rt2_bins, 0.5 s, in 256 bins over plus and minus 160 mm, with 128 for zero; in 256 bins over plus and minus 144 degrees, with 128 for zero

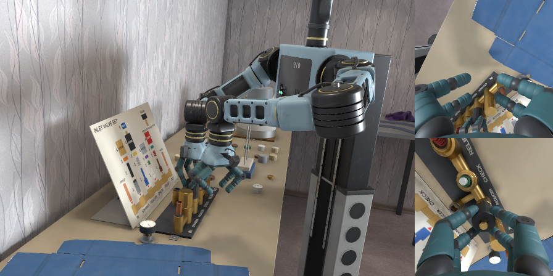R 405 -13 905, 0 0 -100, -54 84 0, 18, tips 21 -16 129, 19 18 130, -19 13 129, -19 -13 129. L 391 180 951, 0 0 -100, 99 17 0, 36, tips 19 26 111, 19 -26 111, -19 -26 110, -19 26 110. Base. Camera 696 1096 1348, -27 -93 -25, -96 27 7

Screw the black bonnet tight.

0 128 128 128 128 128 128 217 130 110 136 128 156 143 128 148 138 128 106 140 128 128 128 128 128 128 173 128 128 128 128 128 128 128 128 128 128 128 128 128 128 128
